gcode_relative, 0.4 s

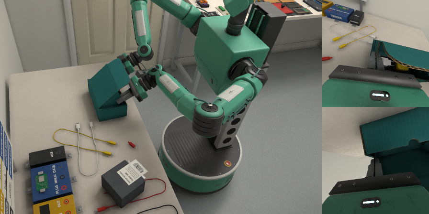R 633 -93 101, 87 0 -50, 3 100 4, 2. L 633 95 101, 86 3 -50, 6 -100 4, 2. Base. Camera 880 972 979, -33 -63 -70, -93 36 12

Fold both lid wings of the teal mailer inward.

T1 G91 G1 X-0.6 Y-0.1 Z-0.8 A0.2 B-0.8 C0.1 S0.0
T2 G91 G1 X-0.3 Y-0.6 Z-1.3 A0.1 B-0.8 C-0.4 S0.0
